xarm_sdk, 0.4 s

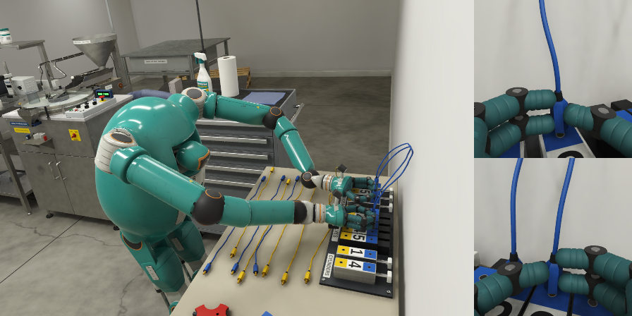R 746 -16 76, 97 24 -8, 25 -96 11, 5, tips 0 -11 130, 12 10 131, -12 11 131. L 743 122 75, 97 -22 0, -22 -97 -12, 5, tips 0 17 130, 12 -6 133, -12 -5 132. Base. Camera 761 -992 737, -37 82 -43, 92 37 -10
right.set_servo_cartesian([745.6, -16.1, 75.5, 125.7, -82.3, 68.6])
right.set_gripper_position(33)
right.move_thumb(0.0, -11.3, 129.8)
right.move_index(11.5, 10.1, 130.8)
right.move_middle(-11.5, 11.2, 131.0)
left.set_servo_cartesian([742.5, 122.3, 75.5, -88.7, -83.0, -104.1])
left.set_gripper_position(33)
left.move_thumb(0.0, 16.6, 129.8)
left.move_index(11.5, -5.8, 132.5)
left.move_middle(-11.5, -5.1, 132.3)
base.move(0.0, 0.0, 0.0)

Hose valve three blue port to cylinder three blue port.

right.set_servo_cartesian([744.8, -16.9, 58.0, 128.0, -82.1, 66.4])
right.set_gripper_position(0)
right.move_thumb(0.0, 10.5, 112.6)
right.move_index(11.5, -7.9, 118.7)
right.move_middle(-11.5, -8.8, 118.9)
left.set_servo_cartesian([742.6, 123.1, 57.5, -92.9, -83.0, -99.9])
left.set_gripper_position(0)
left.move_thumb(0.0, -7.4, 112.5)
left.move_index(11.5, 15.1, 116.2)
left.move_middle(-11.5, 16.7, 115.9)
base.move(-0.1, 0.2, 0.0)
